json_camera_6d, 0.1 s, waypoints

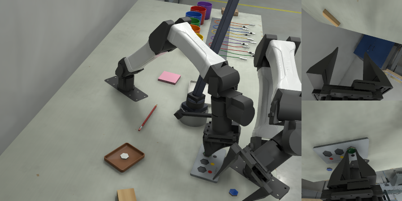R 175 153 1096, 12 86 50, 31 -51 80, 22. L 179 210 837, -80 60 -5, 57 74 -37, 75. Camera 733, 7 -84 -54
{"right": {"position": [0.175, 0.153, 1.096], "rotation": [-0.942, -0.064, 0.328, 0.314, -0.507, 0.802], "gripper": 0.022}, "left": {"position": [0.179, 0.210, 0.837], "rotation": [0.185, 0.324, 0.928, 0.568, 0.735, -0.370], "gripper": 0.075}}

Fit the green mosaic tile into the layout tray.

{"right": {"position": [0.175, 0.154, 1.098], "rotation": [-0.935, -0.011, 0.355, 0.311, -0.508, 0.803], "gripper": 0.036}, "left": {"position": [0.179, 0.210, 0.837], "rotation": [0.185, 0.323, 0.928, 0.568, 0.736, -0.370], "gripper": 0.075}}
